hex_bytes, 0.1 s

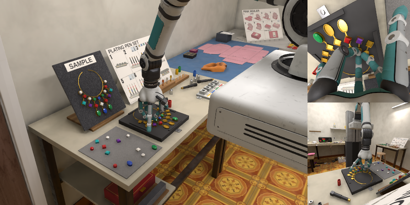R -10 579 952, 0 100 0, -93 0 37, 11, tips 0 -13 147, 103 -33 137, 8 11 147, -8 11 147, -103 -33 136. Base. Camera 1371, 0 47 88, 100 0 0

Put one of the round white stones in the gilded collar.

803803830800800800FFF800800800800800800800800800800800800800800800800800800
